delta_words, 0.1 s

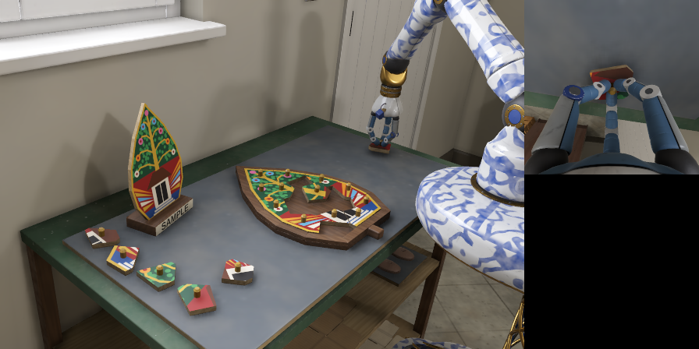R 403 604 1455, 0 100 0, -54 0 84, 7, tips 0 -10 146, 11 6 146, -10 6 146. Base. Camera 653, 3 45 89, 100 -6 0

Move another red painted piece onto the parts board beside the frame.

R up 21 close 7t500508496i490494494m511494494 B500500500
